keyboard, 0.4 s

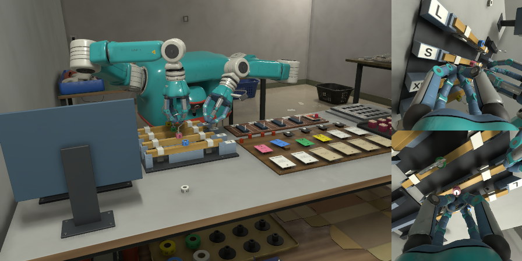R -70 300 986, 0 100 -1, 59 0 -81, 14, tips 0 -14 123, 12 0 123, 0 13 123, -12 0 123. L 33 325 1041, -49 71 -51, 17 -50 -85, 2, tips 0 8 123, 8 0 122, 0 -7 122, -8 0 123. Base. Camera 1241, -1 33 94, 100 4 0

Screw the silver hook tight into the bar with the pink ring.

R> a1 s1 e2 index 2 0 1 ring -1 0 0 L> x2
